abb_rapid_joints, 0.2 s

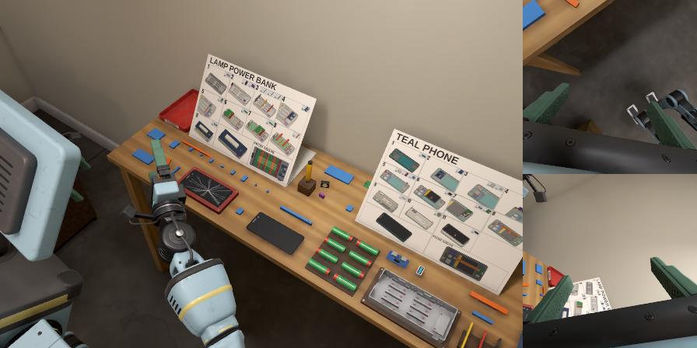R joints 124 63 -72 131 27 -12 -5, 495 -91 365, 51 84 18, 8 -26 96, 110. L joints 120 63 -67 133 94 -87 25, 428 216 135, 25 -24 -94, -71 -70 -1, 110. Torso joints 306. Base. Camera 132 -711 1075, 51 43 -75, 64 -77 -1
T_ROB_R: MoveAbsJ [123.5,62.6,-71.8,131.1,26.8,-11.5,-5.3], vmax, fine, tool0;
T_ROB_R: g_MoveTo 110.0;
T_ROB_L: MoveAbsJ [120.4,63.3,-67.2,133.4,93.8,-87.1,25.3], vmax, fine, tool0;
T_ROB_L: g_MoveTo 110.0;
Set_torso [306.2];
Set_base [0.0,0.0,0.0];

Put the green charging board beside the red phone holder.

T_ROB_R: MoveAbsJ [123.1,64.1,-72.0,133.4,34.6,-24.7,7.8], vmax, fine, tool0;
T_ROB_L: MoveAbsJ [120.0,63.4,-67.4,133.5,93.4,-86.8,25.2], vmax, fine, tool0;
Set_torso [309.0];
